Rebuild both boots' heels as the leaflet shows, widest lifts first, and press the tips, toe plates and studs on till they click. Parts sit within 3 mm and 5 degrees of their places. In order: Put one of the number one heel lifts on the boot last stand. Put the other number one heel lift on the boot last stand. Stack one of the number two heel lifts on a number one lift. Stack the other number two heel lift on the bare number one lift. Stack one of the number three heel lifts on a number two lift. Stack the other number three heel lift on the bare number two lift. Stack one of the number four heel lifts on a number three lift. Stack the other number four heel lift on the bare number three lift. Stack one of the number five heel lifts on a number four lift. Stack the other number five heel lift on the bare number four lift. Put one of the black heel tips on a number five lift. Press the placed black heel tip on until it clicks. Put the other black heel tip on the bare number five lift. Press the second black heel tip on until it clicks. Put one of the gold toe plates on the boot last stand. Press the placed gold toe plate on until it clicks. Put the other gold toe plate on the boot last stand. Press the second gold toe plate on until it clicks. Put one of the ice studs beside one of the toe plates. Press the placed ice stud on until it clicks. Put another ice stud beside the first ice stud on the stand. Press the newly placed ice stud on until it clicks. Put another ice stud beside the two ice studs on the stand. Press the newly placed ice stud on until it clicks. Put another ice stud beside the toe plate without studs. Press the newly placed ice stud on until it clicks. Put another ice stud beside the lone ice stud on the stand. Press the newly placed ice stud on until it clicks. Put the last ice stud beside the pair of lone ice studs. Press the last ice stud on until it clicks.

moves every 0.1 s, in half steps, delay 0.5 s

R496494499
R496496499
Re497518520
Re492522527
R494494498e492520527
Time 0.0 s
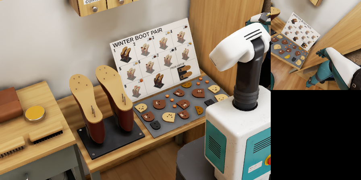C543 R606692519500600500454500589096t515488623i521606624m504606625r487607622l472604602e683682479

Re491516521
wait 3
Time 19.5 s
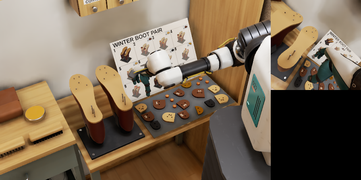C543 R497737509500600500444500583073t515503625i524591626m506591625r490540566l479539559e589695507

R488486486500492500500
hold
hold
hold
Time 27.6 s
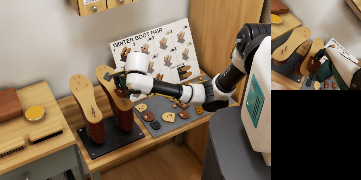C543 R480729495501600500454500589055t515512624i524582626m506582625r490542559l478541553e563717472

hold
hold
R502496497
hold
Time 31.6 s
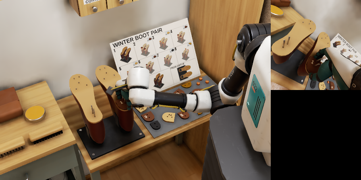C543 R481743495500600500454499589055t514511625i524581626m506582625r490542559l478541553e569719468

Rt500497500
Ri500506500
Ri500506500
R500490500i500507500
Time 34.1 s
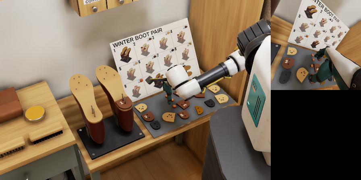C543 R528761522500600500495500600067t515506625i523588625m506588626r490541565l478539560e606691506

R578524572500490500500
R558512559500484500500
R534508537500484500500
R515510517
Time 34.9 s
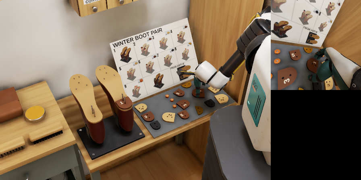C543 R564780551500600500510500600067t515506625i523588625m506588626r490540566l478539560e613670516

hold
hold
hold
hold
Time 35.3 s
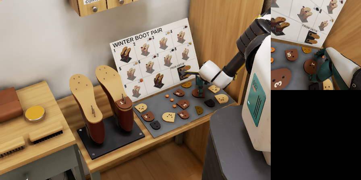C543 R566782553500600500506500600067t515506625i523588625m506588626r490540566l478539560e615672514

R497494498
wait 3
R498504499
R497510500
R498516499
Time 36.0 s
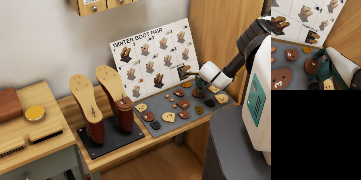C543 R566783553500600500506500600067t515506625i523588625m506588626r490540566l478539560e615673513

R500516497t500504500i500496500m500497500
R500514497t500503500i500498500m500498499l501500499
R498508499i500497500m500497500l501500500
Rt500503500i500498500m500498500l501500499
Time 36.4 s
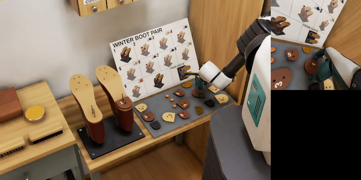C543 R565784553500600500506500600067t515506625i523588625m506588626r490540566l478539560e615674513

Rt500501500m500499500l500501500
Rt500503500i500498500m500498500r500500499
Rt500505500i500497500m500497500r500500497l500500498
Ri500497500m500497500l500500497
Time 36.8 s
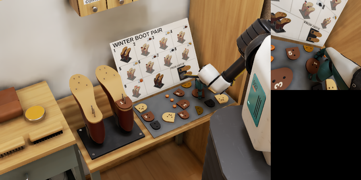C543 R565787553500600500506500600062t515508625i523586625m506585625r490540566l479539559e616679509

Rt500499500i500495500m501500500r500500501l500500501
Rt500501500i500499500m500499500
Rt500506499i500498500m500497499r500501500l501500501
Rt500508499r500500497l501500497
R498498499i500498500r500500497l501500497
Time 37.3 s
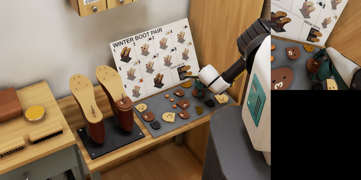C543 R565788553500600500506500600057t515511625i523583625m506583625r490540565l479539559e616680509

R498502499i500497500m500496500r500500497
R500498497r500500497l500500498
R500490497l500500498
R498482499
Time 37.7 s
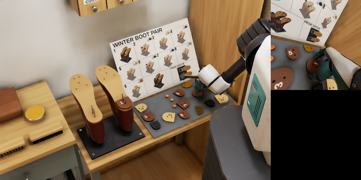C543 R565787553500600500506500600056t515511624i523582625m506582625r490540565l479539559e616680509

R498474499r500501498l500501498
R498476496
R498482496
hold
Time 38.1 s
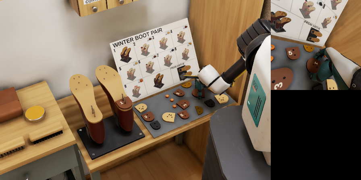C543 R566788553500600500506500600055t515512624i524582626m506582625r490540561l479540556e616680509

R498494499
hold
hold
R486488486t501506500r500501500
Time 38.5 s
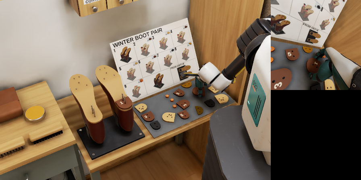C543 R566784553500600500506500600055t515512624i524582626m506582625r490540559l478540554e616676512

R470480471501502498500
R442470448
R420460431
R404448421500498500500
R401442419500494500500
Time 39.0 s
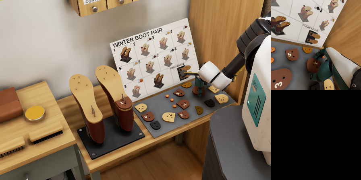C543 R565783553500600500506500600055t515512624i524582626m506582625r490541559l478540553e615674513

R399434422500488500500
R399430425500484500500
R399424427500480500500
R400422430498478499500
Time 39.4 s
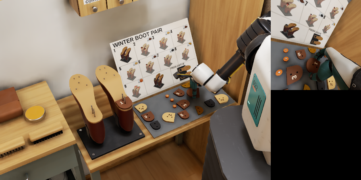C543 R553777542500600500507499600055t516512624i524582626m506582626r490541559l478541553e612676513

R402420434498472499500
R402418437500468500500
R403418438500462500500
R401416439500456500500
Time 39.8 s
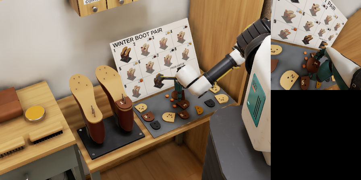C543 R536766529500600501500499600055t516512624i524582626m506582626r490542559l478540553e608682512

R401418441500450500500
R398418442500444500500
R398424445500438500500
R396426445500430500500
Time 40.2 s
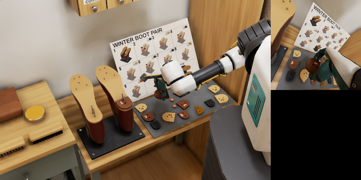C543 R516750516501600500482500598055t516512624i524582626m506582626r490542559l478540553e600694506

R397436446500424500500
R400446449499420502500
R409462453499418502500
R418476458499418502500
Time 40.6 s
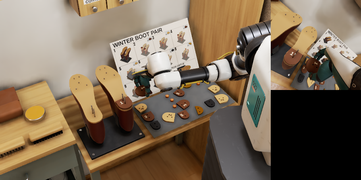C543 R494732503501600500446500584055t516512624i524582626m506582626r490542559l478540553e581707495

R427490463499424502500
R435502466499428502500
R442514469499430502500
R448524472499434502500
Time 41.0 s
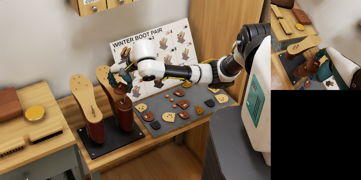C543 R474720492501600500411501545055t516512624i524582626m506582626r490542559l478540553e565708492

R457534476499442502500
R466540478500452500500t499507500
R481538485500470500500
R493532492500486500500
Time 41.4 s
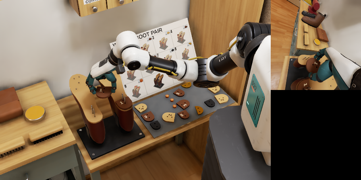C543 R461719486501600500400501500055t516512624i524582626m506582626r490542559l478540553e556706490

R501520498
R503508500
R503500500500500503500
hold
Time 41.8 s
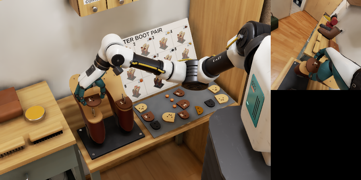C543 R451725481501600500409501459055t516512624i524582626m506582626r490542559l478540553e546704486

hold
hold
hold
R502496497
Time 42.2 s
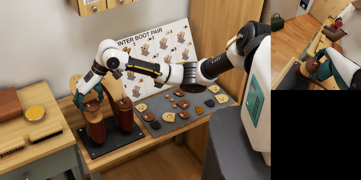C543 R450730480501600500411501454055t515512625i524582626m506582626r490542559l478540553e545705484

R505496497
hold
hold
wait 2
Rt501506499
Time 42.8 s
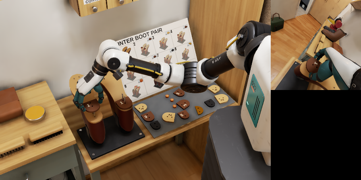C543 R450730480500600500411500454055t515512625i524582626m506582626r490542559l478540553e546705484

hold
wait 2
R504500498
R504502498
R501504498
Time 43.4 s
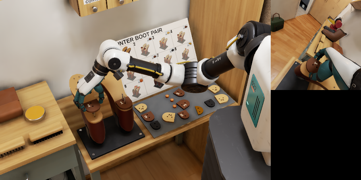C543 R451730480500600500411500454055t515512625i524582626m506582626r490542559l478540553e546705484

R501504498
R501504498
R502506497
R502510497
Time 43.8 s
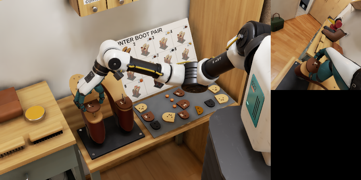C543 R451731480500600500411500454055t516512624i524582626m506582626r490542559l478540553e547705485

R502516497
R501524498
R501528498
R501528498
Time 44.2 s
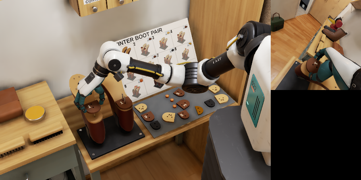C543 R451733480500600500411500454055t516512624i524582626m506582626r490542559l478540553e547706484

R501526498
R502522497
R502516497
R501508498
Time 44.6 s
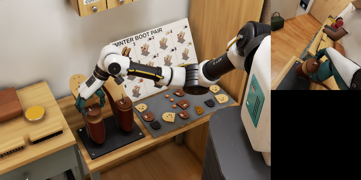C543 R451737481500600500411500454055t516512624i524582626m506582626r490542559l478540553e548707483

hold
hold
hold
Rt500503500i500498500m500498500
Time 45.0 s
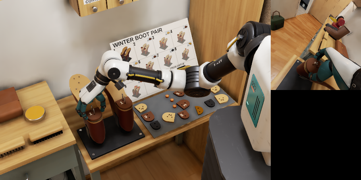C543 R451743480500600500411500454055t516512624i524582626m506582626r490542559l478540553e549708481

Rt500499500i500499500m500499500
Rt500498500i500502500m500502500
Rt500496500i500505500m500505500
hold
Rm500503500r500500501l500500501
Rr500500502l500499502
Rl501498503
R502484497r500500502l501498503
R502460497r500500502l501499503
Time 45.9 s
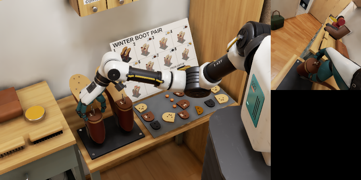C543 R451743481500600500411500454059t516509624i524583626m506584626r490542559l478540553e549708481

R504436498500502500500t499501500i500499500m500499500
R504426498500504500500r500500502
R518432497501514498500r500500502l500500501
R537448492501530498500l500500501
R562464490500546500500r500500502
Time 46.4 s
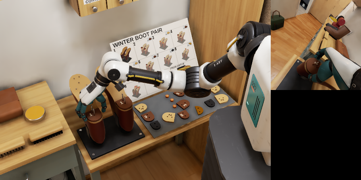C543 R451743480500600500411500454064t516507624i524586626m506587626r490541561l479539556e549708481

R580474487500554500500l500501501
R596484489500560500500r500499501
R609494492500566500500r500499501
R620508504500570500500
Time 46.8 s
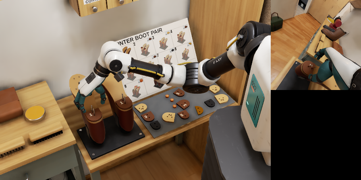C543 R452730480500600500410500457063t515508624i524586626m506586626r490541563l479538558e548706485

R628526515501572498500
R626544531500574497500
R617562545500576497500
R605576558501576498500
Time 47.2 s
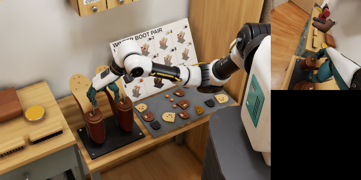C543 R467725479500600500400500492063t515508624i524586626m506586626r490541565l479539559e563710487

R593586564501576498500
R585596570501580498500
R573600571501582498500
R568606572502584497500
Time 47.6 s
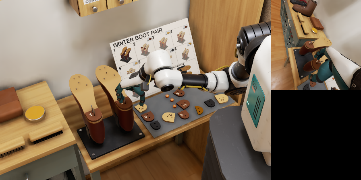C543 R491729482500600500408500540063t515508624i524586626m506586626r490540566l479539559e587712487

R561608571502582497500
R553606565501578498500
R543600558501570498500
R532586541501552498500
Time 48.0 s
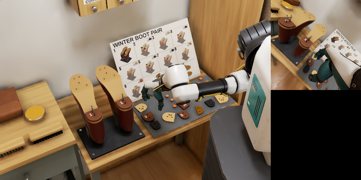C543 R511746495499600500442500581063t515508624i524585626m506586626r490540566l479539559e605708487

R515566522501530498500
R507544508
R502520501500504500500
hold
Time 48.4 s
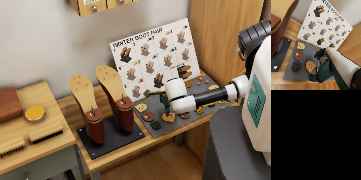C543 R523767509500600500495500600063t515508624i524585626m506586626r490540566l479539559e605710484

R498498499
hold
hold
hold
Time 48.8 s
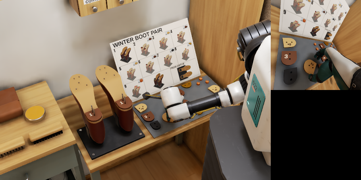C543 R528782515501600500520500598063t515508624i524585626m506586626r490540566l479539559e600713480

R497498498
R495498496
hold
R497498498
R498498499
hold
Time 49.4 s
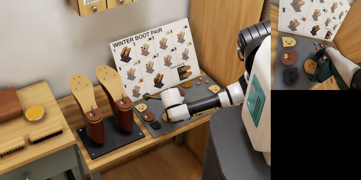C543 R528783515501600500520500598063t515508624i524585626m506586626r490540566l479539559e600714480

hold
R498504499
R498512499
R500518497
R500518497t500504500i500497500m500496500
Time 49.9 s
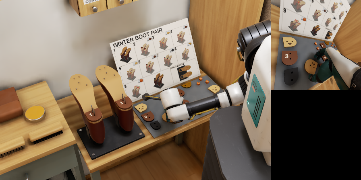C543 R527783515501600500520500598063t515508624i524585626m506586626r490540566l479539559e600714480

R498514499t501505500i500498500m500498499r500500499
R498506499t500503500i500497500m500497500r499500500
R498502499t500505500m500498500
Rt500499500m500499500r500500501
Rt500499500
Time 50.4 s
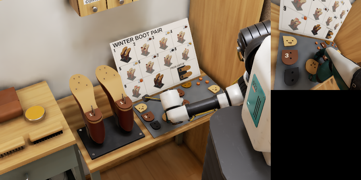C543 R528786515501600500520500598063t515508624i524585626m506586626r490540566l479539559e599715478

Rt500504500i500495500m500495500
hold
Rm500495500
Rt500501500i500500499m500499500
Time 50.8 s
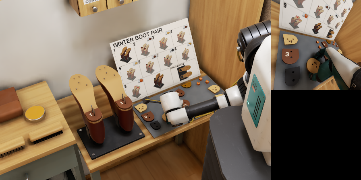C543 R527788515501600500520500598056t515512624i524583626m506583625r490540566l479539559e598715477

Rt500505500i500498500m500498500r500500499l500500499
Rt500506500r500500497l500500497
Rm500497499
R500502497t500506499i500497499m500496499r500500497
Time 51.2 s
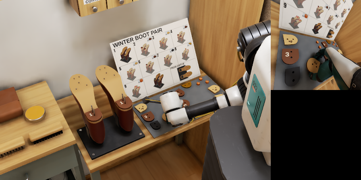C543 R527788515501600500520500598052t515513624i524580625m506580625r490540566l479539559e598715477

R498504499r500500497l501501498
R498498499
R500488497i499497500r500500497l500501498
R500480497
R498474499
R498480499t501507500r499501499l500500499
R498486499
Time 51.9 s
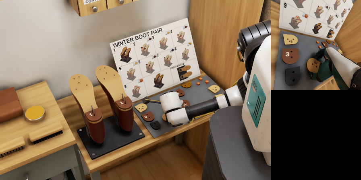C543 R527788515500600500520500598051t515513624i524580625m506580625r490540562l479540556e598715477

hold
hold
hold
R495482493500490500500
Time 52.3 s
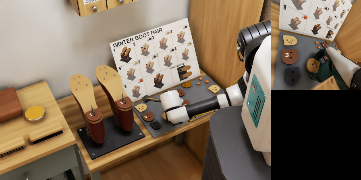C543 R527784515500600500520500598051t515513624i523580625m506580625r490540560l478541554e599714479

R491462485500480500500
R484442472500462500500
R477428458500446500500
R469414442500432500500
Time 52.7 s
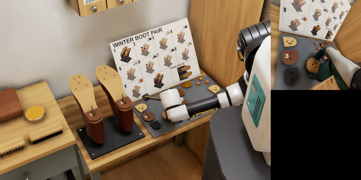C543 R527784515501600500520500598051t515514624i523580625m506580625r490541559l478541554e599714479

R461404430500426500500
R453402424500424500500
R447402422500424500500
R437408424500424500500
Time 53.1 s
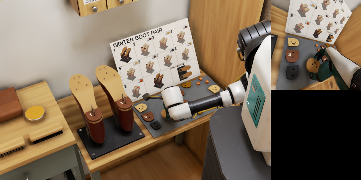C543 R525776512501600500502500600051t515514624i523580625m506580625r490541559l478541554e605711481

R427414429498426499500
R413418436498428499500
R404424444498428499500
R394434454499428502500
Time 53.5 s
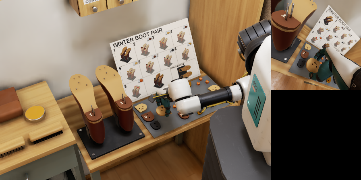C543 R519759500501600500459500591051t515514624i523580625m506580625r490541559l478541554e609709482

R386442463499428502500t499506499i500497500r500501500
R383452476498430499500
R382462488498434499500
R387472497499440502500
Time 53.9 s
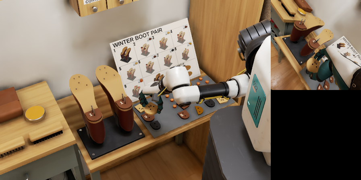C543 R505742486501600501419500559051t515514624i523580625m506580625r490541559l478541554e602711483

R393480502499444502500
R401486508500448500500
R409492512498452499500
R427498511497462500500
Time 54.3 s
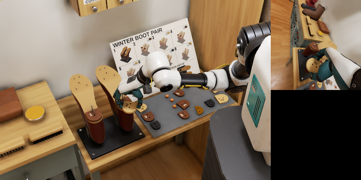C543 R483730479501600501401501512051t515514624i524580625m506580625r490541559l478541554e581711489

R450506508499474502500
R473514504500486503500
R492518501
R501514498t501507500i500498500
